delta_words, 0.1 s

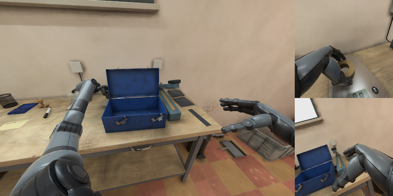R 262 211 259, -72 47 52, 44 -27 86, 96, tips 17 -13 122, 29 106 123, 6 107 125, -18 107 121. L -324 394 758, 52 82 22, 11 19 -98, 65, tips 17 -5 124, 27 -86 125, 6 -88 125, -16 -81 121. Camera 1349, 0 49 87, 100 0 0

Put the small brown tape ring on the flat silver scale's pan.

R right 0 L right 5 down 4 away 11 tipaway 0 close 15t501487500i499508500m500506500r500500500
